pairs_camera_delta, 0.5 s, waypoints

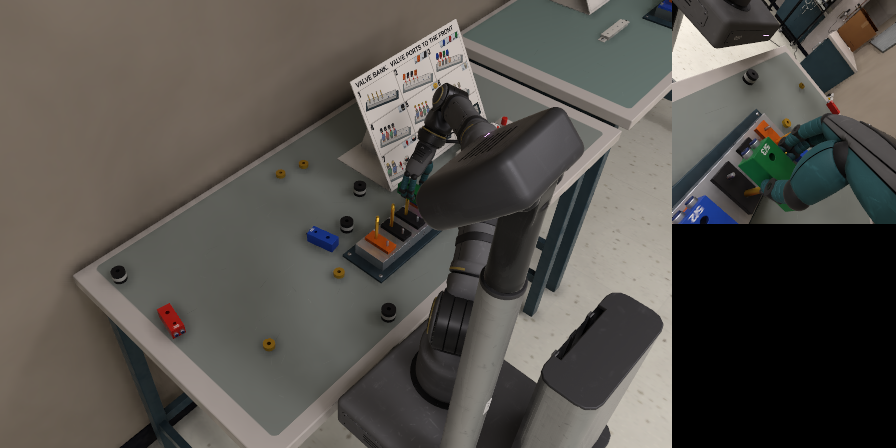R 181 -76 1530, -1 68 73, -70 52 -50, 24, tips 13 22 104, 20 58 105, 6 58 105. Base. Camera 1173, 0 -70 -71

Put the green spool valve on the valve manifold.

position x=+1 y=+20 z=+20 grip=-15 thumb thumb_x=+4 thumb_y=+33 thumb_z=-15 index index_x=-2 index_y=-17 index_z=-5 middle middle_x=-1 middle_y=-16 middle_z=-7 | base forward=+0 left=+0 turn_left=+0.0
